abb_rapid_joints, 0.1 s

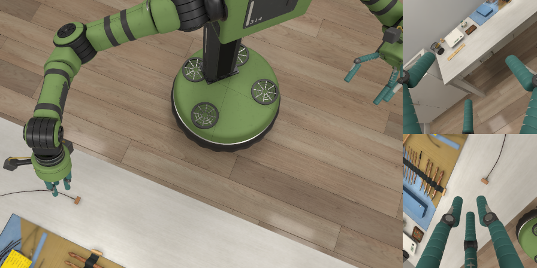R joints -45 69 69 91 64 -88 -126, 328 -688 181, 31 -30 -90, -93 -29 -22, 25. L joints 46 35 -7 133 -99 84 3, 443 81 363, 47 -80 -38, -87 -49 -6, 102. Torso joints 651. Camera 559 -385 1105, -23 10 -97, 38 92 1
T_ROB_R: MoveAbsJ [-45.5,69.5,68.8,91.0,64.5,-87.7,-125.8], vmax, fine, tool0;
T_ROB_R: g_MoveTo 25.0;
T_ROB_L: MoveAbsJ [45.8,34.5,-7.1,133.1,-99.0,84.2,2.8], vmax, fine, tool0;
T_ROB_L: g_MoveTo 102.0;
Set_torso [650.5];

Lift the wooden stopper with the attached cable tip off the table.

T_ROB_R: MoveAbsJ [-45.4,69.3,68.4,91.1,64.3,-87.4,-125.8], vmax, fine, tool0;
T_ROB_L: MoveAbsJ [45.3,34.5,-7.1,133.2,-99.2,84.0,2.6], vmax, fine, tool0;
Set_torso [627.9];
